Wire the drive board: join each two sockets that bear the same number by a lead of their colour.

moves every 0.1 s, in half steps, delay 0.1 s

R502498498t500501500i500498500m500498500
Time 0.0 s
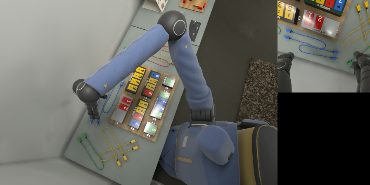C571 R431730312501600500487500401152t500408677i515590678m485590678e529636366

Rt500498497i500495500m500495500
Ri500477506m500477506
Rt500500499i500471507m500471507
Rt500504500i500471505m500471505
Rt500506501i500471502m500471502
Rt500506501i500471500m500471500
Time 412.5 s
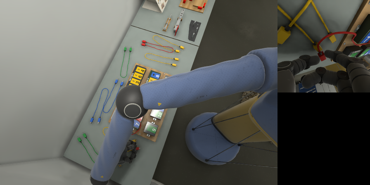C571 R484775249559576526516457589000t500479666i515510675m485474618e492634288

R504512497500500498500e510524461
R506514501e507526472
R502508502e504522481
R502502502500500500500e504516481
R504506501e506518480
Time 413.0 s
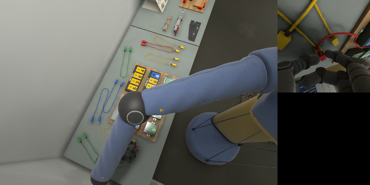C571 R484778249561575526515457589000t500479666i515510675m485474618e494637283

R504504501e504520481
R504504499
Rt500501500
hold
hold
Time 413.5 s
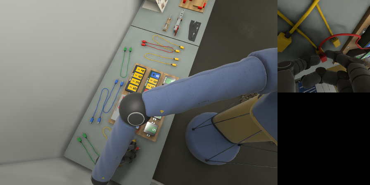C571 R484779248561575526515457589000t500481665i515511675m485474618e494639282

R505504503
R505506503
R505506503t500499501
R505506503t500498501
Rt500497502
Rt500496503
Rt500495504
R504500501t500494505
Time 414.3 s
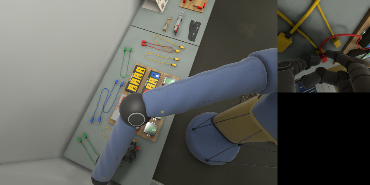C571 R484780248561575526515457589000t500482664i515512675m485474618e494639282

R504498501500500500500t500493505
R506494499t500495503
Rt500500501
R506494499t500503499
Rt500504498i500498499
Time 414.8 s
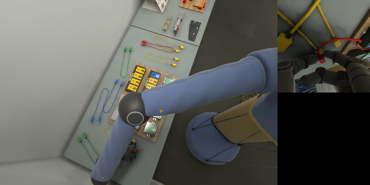C571 R484780248561575526515457589000t500475669i515508674m485474618e494639283

Rt500505498
Rt500505498
Rt500506498i500492496
hold
R504496501t500504498
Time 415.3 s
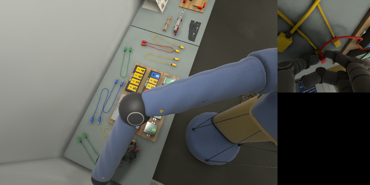C571 R484780248561575526515457589000t500479667i515509674m485474618e494639282

Rt500503498
Rt500502498
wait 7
R504496501
hold
hold
R504478501e503494487
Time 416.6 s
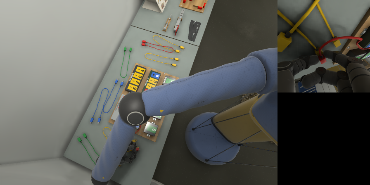C571 R484780248561575526515457589000t500477667i515508673m485474618e494638283

R504456501e500474498
R504428499
R504410501e491434514
R502392502e489412508
R504386501
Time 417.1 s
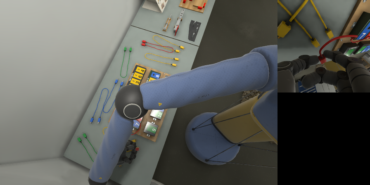C571 R484767248561575526515457589000t500477667i515508673m485474618e492627287

R504392499
R504410499e498440500
R504446501e502462487
R504480501
hold
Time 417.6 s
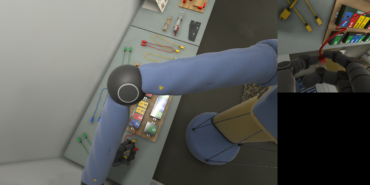C571 R484744249560576526515458589000t500477667i515508673m485474618e491607293

hold
hold
hold
B500500497
B500500489
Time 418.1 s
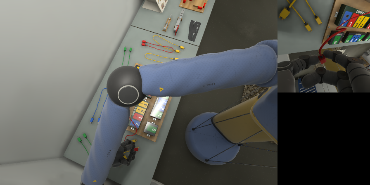C571 R484744248561575526515457589000t500477667i515508673m485474618e491607292

B500500478
B500500465
B500500453
B500500442
B500500433
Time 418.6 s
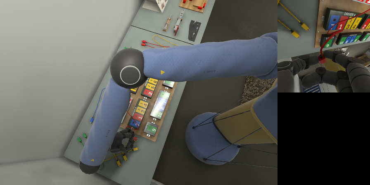C571 R482744267563575520523457587000t500477667i515507673m485474618e493607310

B500500426
B500500422
B500500420
B500500419
B500500421
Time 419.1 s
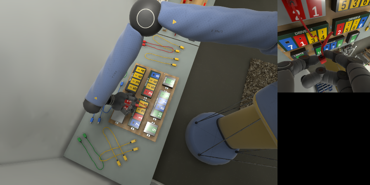C571 R486744319566575503545457578000t500477667i515507673m485474618e508607357

B500500427
B500500434
B500500442
B500500453
B500500464
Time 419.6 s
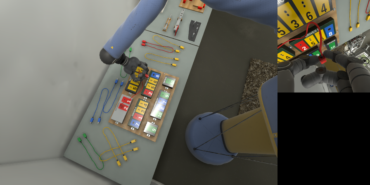C571 R503744366565575486563457564000t500477667i515507673m485474618e533607398

B500500477
B500500490
hold
hold
hold
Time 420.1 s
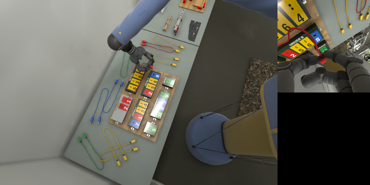C571 R509744379564575481568457560000t500477667i515507673m485474618e542607408

hold
hold
hold
R501498485504490518500
R500500471505482534500
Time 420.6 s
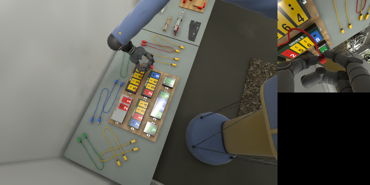C571 R509744379564575481568457560000t500477667i515507673m485474618e542607408

R499496465505478544500
R499498465505478544500e550484565
R497498464505478544500e550500563
R499502465505478544500e549516559
R497500466505478544500e548522557
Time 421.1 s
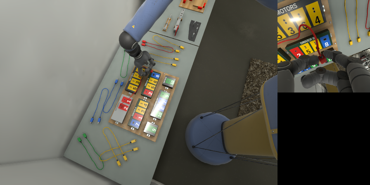C571 R508745372537593494567478571000t500477667i515507673m485474618e554601424

R499502467505478544500
R499502467505478544500e539516541
R501502467505478544500e541532543
R502502469507478544500e541536543
R500502469505478544500e536530536
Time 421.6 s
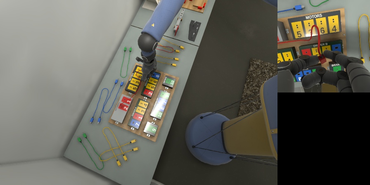C571 R507747364500600502555499583000t500477667i515507673m485474618e564605436

R500506469505478544500e530522529
R500508469505476544500
R501506467507476544500
R502506469507478544500
R500508469505478544500
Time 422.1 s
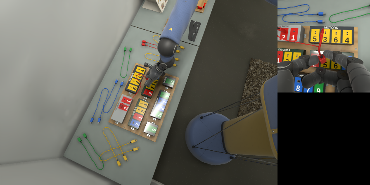C571 R505748356462592502535512593000t500477667i515507673m485474618e571612443

R501508473504478542500
R501508477503480536500e566566546
R502506481502482532500e572572542
R500506482504484530500e569576539
R502512487502500522500e544576517
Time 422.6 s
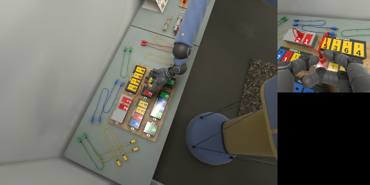C571 R504749349434575496513517598000t500477667i515507673m485474618e582626451

R501520494500520510500e507566493
R500528492499532504500
R500528490500536502500
R502522489500532502500
R501514494500524500500
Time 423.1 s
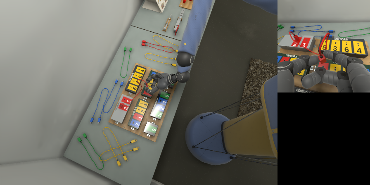C571 R504754347427568508527517595000t500477667i515507673m485474618e582643448

R503510495502520500500
R504510497502518500500
R501510496500516500500
R498508492500514500500
R500506492502512502500
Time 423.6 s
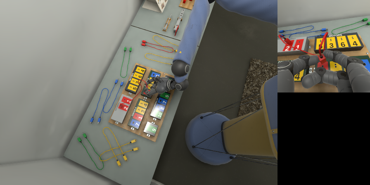C571 R504758347430568521543518588000t500477667i515507673m485474618e585665442

R503504495502512502500e523578471
R501500494502510502500
R499500486500510502500
R500502490500510502500
R505504497502512500500
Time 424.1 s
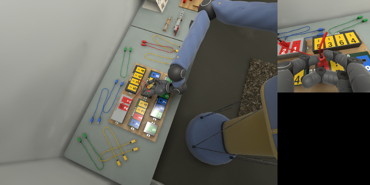C571 R503760346432568527552518584000t500477667i515507673m485474618e593688434

R504502497502514502500e562606444
R506508499502516502500
R504508497502518502500
R501506494502518502500
R503506493502514502500
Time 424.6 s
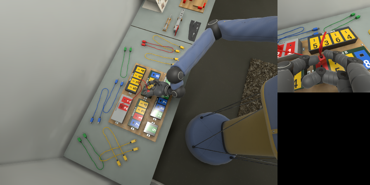C571 R503763347436569535562517577000t500477667i515507673m485474618e611715420

R503500495502508502500
hold
hold
R502496498500500502500
hold
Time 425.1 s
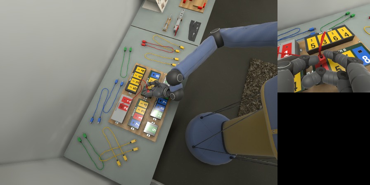C571 R504764347439568540567517573000t500477667i515507673m485474618e615722414

hold
hold
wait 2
R499494496
hold
hold
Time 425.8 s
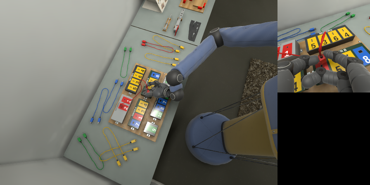C571 R503764346439568540567517573000t500477667i515507673m485474618e614721414

hold
Re493486516
Re490472531
Re488462541
Re486458544
Re486458544
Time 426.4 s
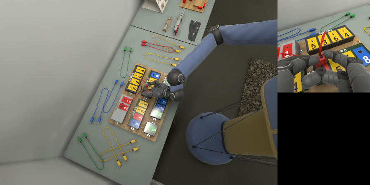C571 R503764346439568541567517572000t500477667i515507673m485474618e613718417

Re486458540
Re487460537
Re489460535
Re490462533
Re490466529
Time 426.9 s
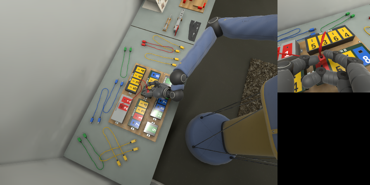C571 R503764347439568541567517572000t500477667i515507673m485474618e610710426

Re489468525
R504498497e490470522
Re488470521
Re489472518
Re489474517
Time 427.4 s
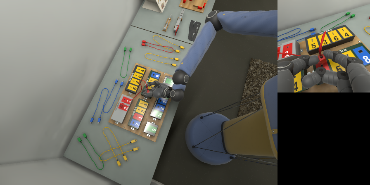C571 R504764346439568540567517572000t500477667i515507673m485474618e607703431

Re489476515
Re486478511
Re486478509
Re485480507
R502498498e485482505
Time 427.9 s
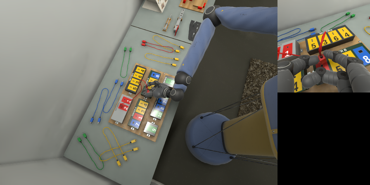C571 R503764346439568540567517572000t500477667i515507673m485474618e602696434

Re484484501
Re482484500
R504498497500500500500e484488499
Re491496498
hold
